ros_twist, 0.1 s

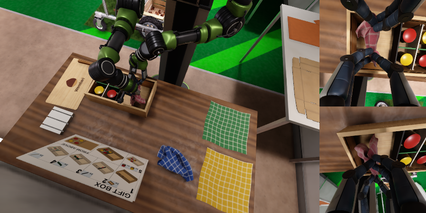R 455 -113 162, -25 -1 -97, 5 -100 0, 0, tips 0 -4 146, 12 8 147, -12 3 147. L 379 -117 163, 29 1 -96, 5 -100 0, 0, tips 0 4 146, 12 -8 147, -12 -9 147. Base. Camera 772 98 813, -41 -8 -91, -33 94 7

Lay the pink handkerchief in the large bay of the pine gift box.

right_twist: {linear: {x: -0.021, y: 0.042, z: -0.011}, angular: {x: 0.00, y: 0.02, z: 0.00}}
right_gripper: {position: 0.000}
right_thumb: {thumb_x: 0.000, thumb_y: 0.000, thumb_z: 0.000}
right_index: {index_x: 0.000, index_y: 0.000, index_z: 0.000}
right_middle: {middle_x: 0.000, middle_y: 0.000, middle_z: 0.000}
left_twist: {linear: {x: -0.019, y: 0.047, z: -0.007}, angular: {x: 0.00, y: 0.00, z: 0.00}}
left_gripper: {position: 0.000}
left_thumb: {thumb_x: 0.000, thumb_y: 0.000, thumb_z: 0.000}
left_index: {index_x: 0.000, index_y: 0.000, index_z: 0.000}
left_middle: {middle_x: 0.000, middle_y: 0.000, middle_z: 0.000}
cmd_vel: {linear: {x: 0.000, y: 0.000}, angular: {z: 0.00}}
